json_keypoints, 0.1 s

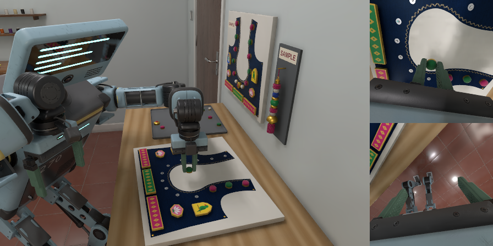R 357 -213 219, 0 0 -100, 0 -100 0, 110. L 558 103 78, -1 0 -100, 87 50 0, 22. Base. Camera 811 -576 590, -33 84 -43, 93 36 -1
{"right": {"points": [357.5, -212.8, 338.8, 357.4, -148.0, 218.7, 357.5, -278.0, 218.9]}, "left": {"points": [559.0, 103.0, 198.1, 576.4, 113.5, 78.1, 540.3, 92.8, 78.2]}, "base": [0.0, 0.0, 0.000]}

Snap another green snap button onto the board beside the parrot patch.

{"right": {"points": [357.6, -213.0, 338.5, 357.6, -148.1, 218.5, 357.6, -278.1, 218.6]}, "left": {"points": [586.1, 66.6, 198.1, 595.0, 71.4, 78.2, 577.7, 61.5, 78.1]}, "base": [-0.1, 0.0, 0.000]}
